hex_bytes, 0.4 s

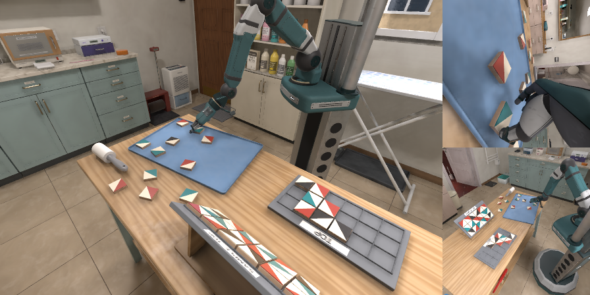R -125 525 903, -51 79 33, -55 0 -84, 38, tips 15 10 125, 15 82 126, 6 43 74. Base. Camera 554, 0 58 82, 100 1 0

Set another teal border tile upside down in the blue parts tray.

84778784B80F7DC821A097FD7C58017FD82C80580080480D800800800
